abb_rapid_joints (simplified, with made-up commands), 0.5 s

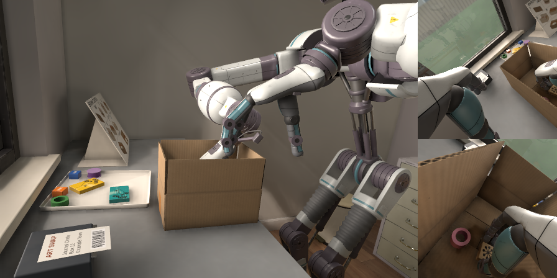R joints 98 27 -102 119 41 -86 102, 554 54 820, -17 1 -98, 98 -5 -17, 41, tips 21 25 154, 30 85 155, 5 87 155. L joints 96 82 -72 137 63 -63 45, 556 292 1045, 1 -1 -100, -97 26 -1, 119, tips 21 14 152, 30 -130 154, 6 -130 155. Torso joints 468. Base. Camera 827 718 1177, -33 -91 -25, -95 32 7
T_ROB_R: MoveAbsJ [98.4,27.0,-101.9,119.4,41.3,-85.9,101.9], v10, fine, tool0;
T_ROB_R: g_MoveTo 41.1;
T_ROB_R: Set_thumb [21.4,24.7,153.5];
T_ROB_R: Set_index [29.9,85.2,155.1];
T_ROB_R: Set_middle [5.4,87.3,154.6];
T_ROB_L: MoveAbsJ [96.4,82.3,-71.9,137.0,63.3,-63.3,45.1], v10, fine, tool0;
T_ROB_L: g_MoveTo 119.0;
T_ROB_L: Set_thumb [21.5,13.7,151.9];
T_ROB_L: Set_index [30.2,-129.6,153.6];
T_ROB_L: Set_middle [5.7,-130.4,154.6];
Set_torso [467.6];
Set_base [0.0,0.0,0.0];

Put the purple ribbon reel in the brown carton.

T_ROB_R: MoveAbsJ [104.6,27.7,-96.9,123.8,49.9,-90.6,101.1], v200, fine, tool0;
T_ROB_R: g_MoveTo 73.4;
T_ROB_R: Set_thumb [21.4,10.2,153.6];
T_ROB_R: Set_index [29.9,104.1,155.2];
T_ROB_R: Set_middle [5.4,103.9,154.6];
T_ROB_L: MoveAbsJ [96.5,82.3,-71.9,137.0,63.4,-63.4,45.0], v10, fine, tool0;
T_ROB_L: Set_thumb [21.4,13.8,151.9];
T_ROB_L: Set_index [30.1,-129.6,153.8];
T_ROB_L: Set_middle [5.7,-130.9,154.7];
Set_base [0.0,-0.1,0.0];
